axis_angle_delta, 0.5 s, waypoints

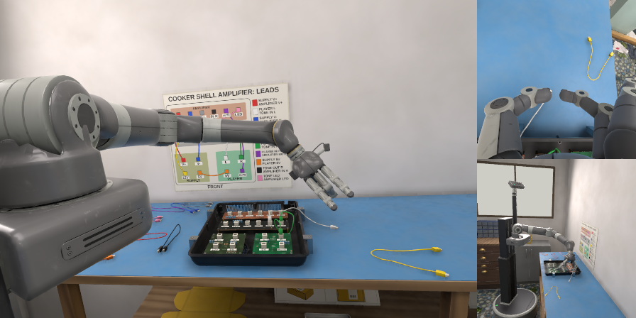R 751 -263 121, 13 -60 -79, -90 -41 17, 13, tips 0 -21 158, 30 121 160, 0 15 160, -30 121 160. Base. Camera -128 -424 437, 85 50 -19, 49 -87 -8

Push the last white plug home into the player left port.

position: -0.6 1.6 -6.0; rotation: -0.25 -0.29 -0.92 13.9; gripper: 1.3; thumb: 0.0 0.2 0.0; index: 0.0 0.5 -0.4; middle: 0.0 0.2 0.1; ring: 0.0 0.4 -0.4
base: 0.0 0.0 0.0
